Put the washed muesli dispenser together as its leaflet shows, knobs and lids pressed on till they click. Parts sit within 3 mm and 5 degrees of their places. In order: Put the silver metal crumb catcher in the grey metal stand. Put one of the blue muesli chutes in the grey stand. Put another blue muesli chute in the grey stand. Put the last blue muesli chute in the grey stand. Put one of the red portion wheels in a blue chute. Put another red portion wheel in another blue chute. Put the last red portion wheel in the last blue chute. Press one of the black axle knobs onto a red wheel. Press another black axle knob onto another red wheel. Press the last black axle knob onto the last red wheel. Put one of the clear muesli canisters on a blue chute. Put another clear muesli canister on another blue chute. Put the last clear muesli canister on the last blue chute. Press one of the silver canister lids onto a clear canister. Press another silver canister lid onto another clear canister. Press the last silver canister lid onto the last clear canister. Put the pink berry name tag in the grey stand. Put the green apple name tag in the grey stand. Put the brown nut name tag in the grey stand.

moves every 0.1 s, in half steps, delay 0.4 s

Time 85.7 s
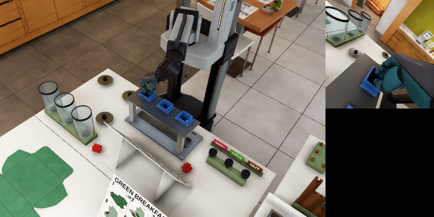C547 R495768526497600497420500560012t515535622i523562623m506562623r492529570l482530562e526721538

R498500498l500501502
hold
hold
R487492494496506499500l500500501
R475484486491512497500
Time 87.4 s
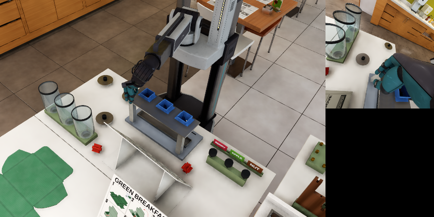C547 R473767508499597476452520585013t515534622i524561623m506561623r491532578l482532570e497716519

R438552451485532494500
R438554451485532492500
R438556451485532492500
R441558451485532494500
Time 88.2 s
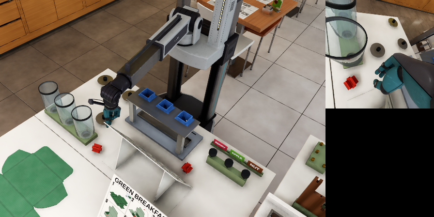C547 R446789485491591459502542591013t515534622i524561623m506561623r491532578l482532570e466732502

R492526491496506499500
R498510498
hold
hold
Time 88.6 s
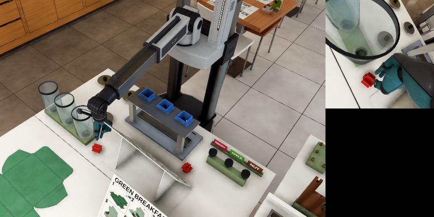C547 R436803475485587453523549584013t515534622i524561623m506561623r491532578l482532570e454743495

hold
hold
R500498502
hold
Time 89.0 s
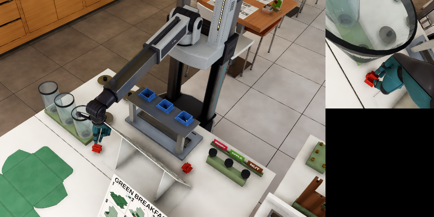C547 R435806474485586452525550583013t515534622i524561623m506561623r491532578l482532570e453746494

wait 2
R498510500500502500500
R496522499500504500500
R495528497
R497526494
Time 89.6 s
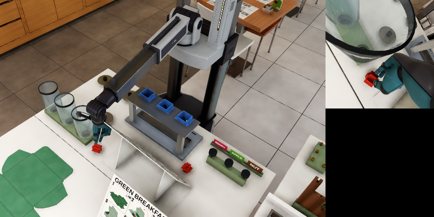C547 R435806474485586452525550583013t515534622i524561623m506561623r491532578l482532570e453746495

hold
R498506500
R498500502
hold
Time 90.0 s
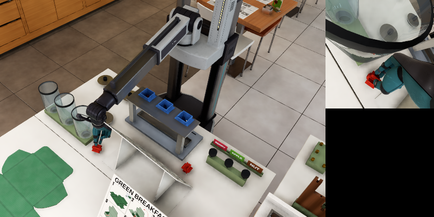C547 R435810474484586452527550582013t515534622i524561623m506561623r491532578l482532570e453749494

Rt500502500i500498500m500498500
Rt500505500i500495499m500495500
Ri500495499m500494500
Rt500504500i500495499m500494500
Rt500504500i500495499m500494500
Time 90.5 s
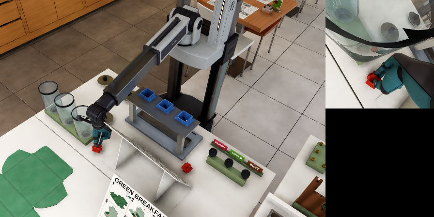C547 R435812473484586452527550582013t515534622i524561623m506561623r491532578l482532570e453751494

Rt500504500
Rt500505498i499499500m500498499
Rt501511495i499497499m499496497r500499496l501499497
Rt502515492i498494498m499493495l502499496
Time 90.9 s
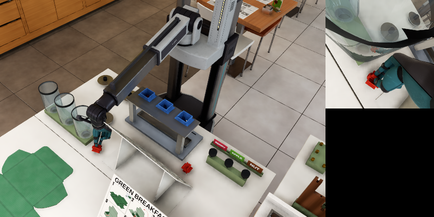C547 R435811473484586452527550582002t515538622i524556621m506555623r491532578l482532570e453751494

Rt502514494r500499496
Ri498492497m499492496r500499496l502500496
Rr500499496l501499496
Rr500499496l501499496
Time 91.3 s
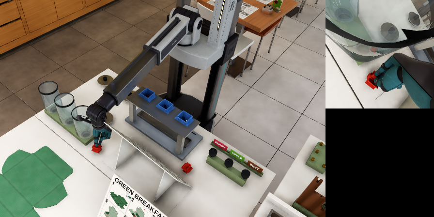C547 R435811473484586452527550582000t515540622i524555621m507554623r491531578l482532569e453751494

R498496500t502514494i499493498r500499496l501499496
R498478500m500493497r500499496
R500456502r500499496l500500498
R506430511500498500500r500499496l500500498
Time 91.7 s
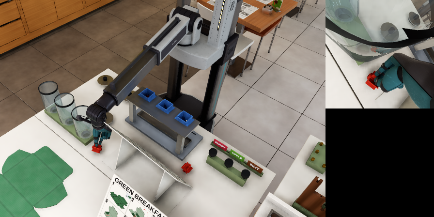C547 R435812473484586452527550582000t515540621i523554621m506553622r492530573l483531564e453751494

R513410520500496498500
R521402531500494498500i498494498m499492496r500500496l500501499
R524402539500494498500
R528402546
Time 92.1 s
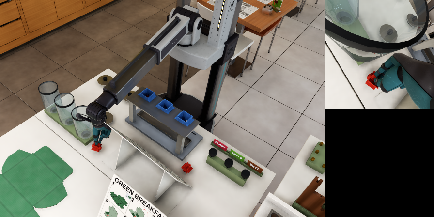C547 R435809473484586453527550582000t515540621i524553621m506553623r492529569l484530560e453747494

R528406548
R521410555500502500500
R510412565
R492422574502502500500
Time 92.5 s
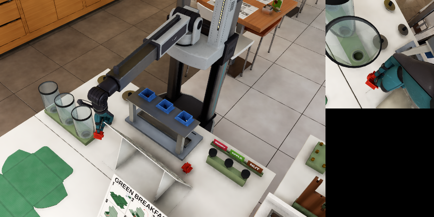C547 R439787479486586452524550583000t515540621i523553621m506553623r492528565l483531557e457729500

R472430579502502500500
R450446577
R428460570
R412480559502502500500
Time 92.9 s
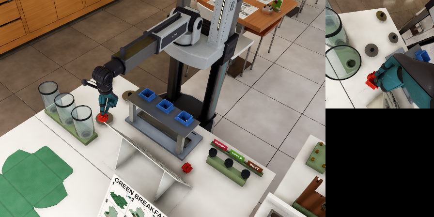C547 R444768491486586451524551583000t515540621i523553621m506553623r492528565l483531557e462713512

R404496544
R417508527500504502500
R438508516500504502500
R467504507
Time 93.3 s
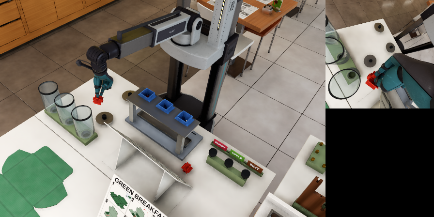C547 R435756507486586452525550583000t515540621i523553621m506553623r492528565l483531557e454703526

R486502502500502502500
hold
hold
Rt501514494i499495498r500501498l501500500
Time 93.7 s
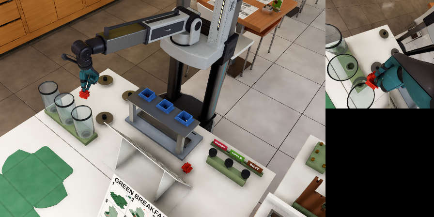C547 R418756514485587452527550582000t515540621i523553621m506553623r492528565l483531557e440703530

R500500500
hold
R500500500
hold
